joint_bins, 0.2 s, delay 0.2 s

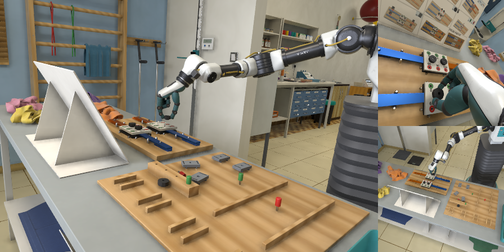R joints 4 70 70 48 -53 39, 392 -745 90, 0 1 -100, 65 -76 -1, 11, tips 15 27 124, 15 63 125, 7 45 62, -10 43 56, -22 42 51. Torso joints 332. Base. Camera 1264 -149 315, -84 -48 -24, -51 86 7

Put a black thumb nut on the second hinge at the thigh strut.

128 128 128 128 128 128 0 128 128 128 128 128 128 128 128 128 128 128 128 128 128 128 128 128 128 128
